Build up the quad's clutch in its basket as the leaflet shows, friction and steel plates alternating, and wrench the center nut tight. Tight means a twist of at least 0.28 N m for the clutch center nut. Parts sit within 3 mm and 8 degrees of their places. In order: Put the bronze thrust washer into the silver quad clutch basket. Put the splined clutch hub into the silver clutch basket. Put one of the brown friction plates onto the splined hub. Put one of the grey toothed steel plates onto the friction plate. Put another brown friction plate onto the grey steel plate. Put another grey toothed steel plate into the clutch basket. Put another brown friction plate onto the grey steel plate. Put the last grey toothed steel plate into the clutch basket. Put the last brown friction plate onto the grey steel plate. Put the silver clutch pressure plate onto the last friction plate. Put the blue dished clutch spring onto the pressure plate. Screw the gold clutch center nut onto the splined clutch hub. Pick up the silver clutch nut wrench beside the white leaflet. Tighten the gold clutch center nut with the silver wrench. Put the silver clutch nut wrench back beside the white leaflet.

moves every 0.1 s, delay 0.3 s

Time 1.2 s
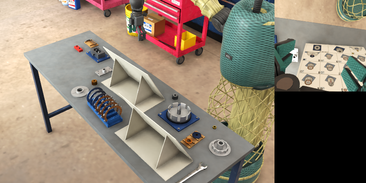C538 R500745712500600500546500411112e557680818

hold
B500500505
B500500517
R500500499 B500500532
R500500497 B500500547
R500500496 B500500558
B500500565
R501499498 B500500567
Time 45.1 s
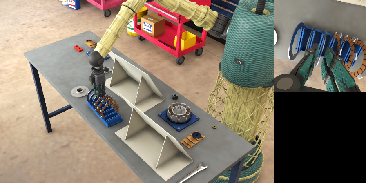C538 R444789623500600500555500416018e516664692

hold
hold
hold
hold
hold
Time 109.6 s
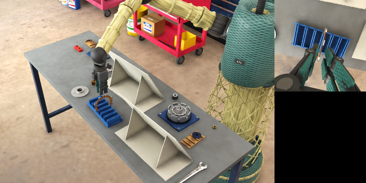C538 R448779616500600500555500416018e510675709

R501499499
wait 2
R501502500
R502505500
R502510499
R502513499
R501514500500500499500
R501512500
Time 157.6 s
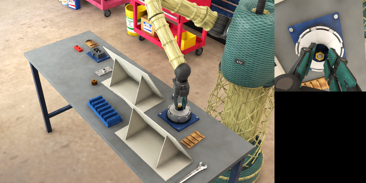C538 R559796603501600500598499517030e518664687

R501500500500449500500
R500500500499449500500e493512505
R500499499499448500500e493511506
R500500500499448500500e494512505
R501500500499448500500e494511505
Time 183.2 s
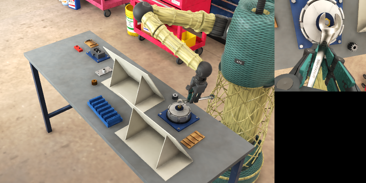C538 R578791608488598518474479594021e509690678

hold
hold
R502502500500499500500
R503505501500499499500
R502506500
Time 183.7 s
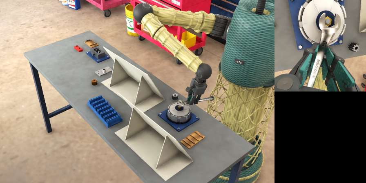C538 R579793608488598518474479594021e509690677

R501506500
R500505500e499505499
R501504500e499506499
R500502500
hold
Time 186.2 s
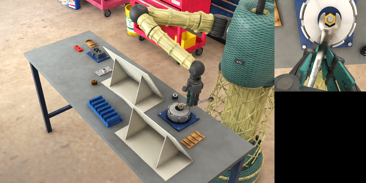C538 R578797609499600501471499596020e503698693

R502499496500507499500
R503499491500514499500e502502491
R503500489500516500500e502501489
R503500488500516500500e502500489
R502499488500517500500e502500489
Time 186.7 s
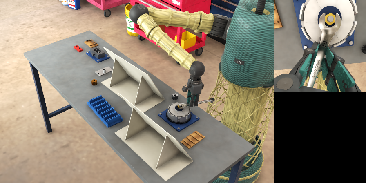C538 R579797608500600501479499598020e503698692

R501499487499518500500
R500500487499519500500
R499500486499520500500
R497499486499520500500e502501493
R496499486499520500500e502503493
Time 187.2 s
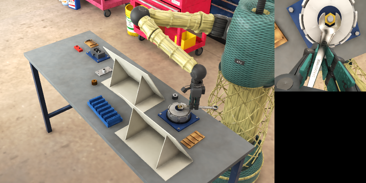C538 R579798601500600502516498599020e505697684

R495500486499520500500e501501495
R494500487499520500500e502500495
R493500488499519500500e501500497
R493500489499518500500e501500497
R492500489499518500500e502500496
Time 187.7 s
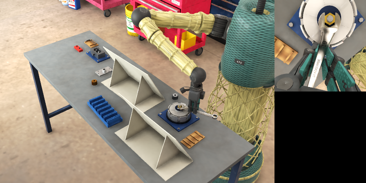C538 R577798593501600502551498586021e506697680

R492500490499517500500e501502498
R492500492499516501500e500500500
R492500493499515501500
R492500493500514501500
R492500494500513501500
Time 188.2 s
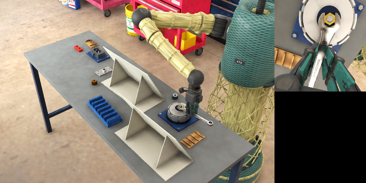C538 R574798589501600501574498567021e506698678

R494500496500509501500
hold
hold
R500500501499498501500
R502500503499494501500e499502502
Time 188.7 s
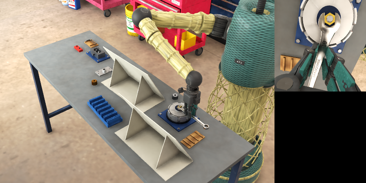C538 R572798587501600501582498556021e507697678

R502499503500494500500
hold
hold
R501500499
hold
hold
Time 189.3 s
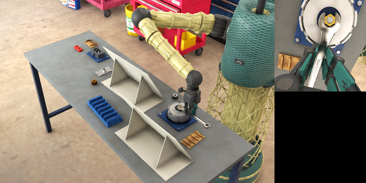C538 R572798588501600501579499561020e506697678

R501496499
R502491499
R503486498
R504484495
R503487488500501500500e504496492
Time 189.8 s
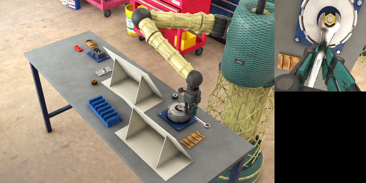C538 R573797587501600501579498561020e507696678

R502492479500504500500e505499485
R502496469500509500500e508499476
R504498462500514500500e512500468
R505499455499521500500e515500464
R504499449499526501500e518498461
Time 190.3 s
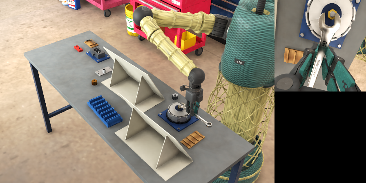C538 R574791582501600501581499559020e508694674

R504500446499529500500e521500458
R505502444499530500500e522503458
R504504443499531500500e524506457
R503505443499531501500e526506458
R502507444499531501500e527508460
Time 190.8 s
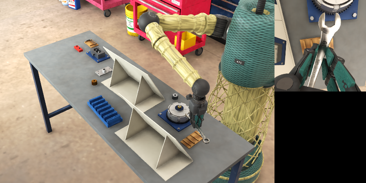C538 R575791557501600502598499521020e517694654

R501510445499531501500e528511461
R498513446499531501500e528515463
R495516449498530501500e528517465
R492519455498528501500e525520470
R489520461499525500500
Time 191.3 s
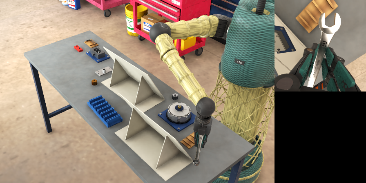C538 R576795526501600502593500463021e531699630

R488521469499519500500
R488522476499513501500
R490519484499507501500
R493518491499503501500
R495516497e501513497
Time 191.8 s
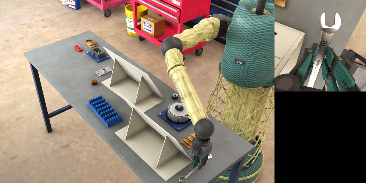C538 R570806501501600501563500423021e547712611

R497514501
R498510502
R499506502
R500503501
hold
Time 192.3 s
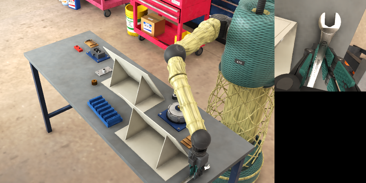C538 R567816498501600500560500420021e548718609

hold
hold
R500500501500501500517
hold
hold
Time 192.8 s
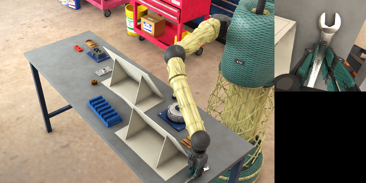C538 R567817498500600500560500420021e548719609

hold
R500498500
R500495500
R501489500
R502481500
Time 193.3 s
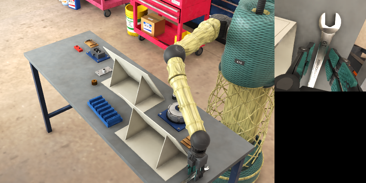C538 R567817498500600500559500419038e548718610

R503473501e497486504
R505467503e496482506
R506465504e498478505
R509466504e499479505
R510471504
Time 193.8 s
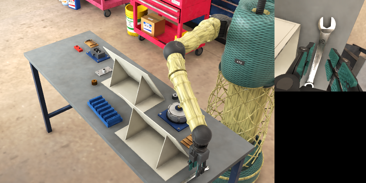C538 R568807498500600500559500419038e547714611

R508478504
R505484502
R503490502
R502495501
hold
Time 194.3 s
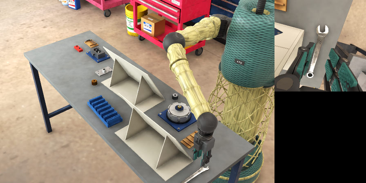C538 R572792500500600500559500419038e547703613

R500499500
hold
hold
hold
hold
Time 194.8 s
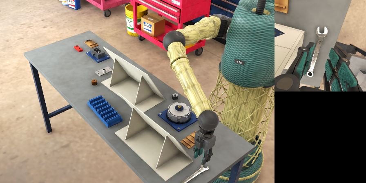C538 R573790501500600500559500419038e547701614

hold
hold
hold
hold
hold
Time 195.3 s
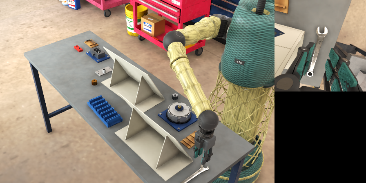C538 R573790501500600500559500419038e547701614

done
